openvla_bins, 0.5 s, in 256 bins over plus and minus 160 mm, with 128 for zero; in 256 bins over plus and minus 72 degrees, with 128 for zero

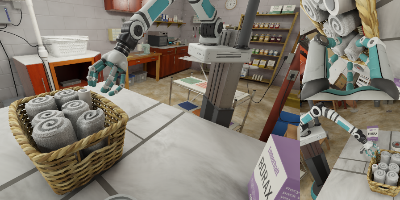R -182 -47 573, -45 89 -6, 81 38 -46, 69, tips 0 -46 146, 35 -12 146, 22 30 146, -26 36 147, -42 -14 146. Camera 467, 2 -90 -43

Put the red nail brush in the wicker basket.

116 117 110 107 170 125 114 128 129 128 129 128 128 128 128 128 128 128 128 128 128 128
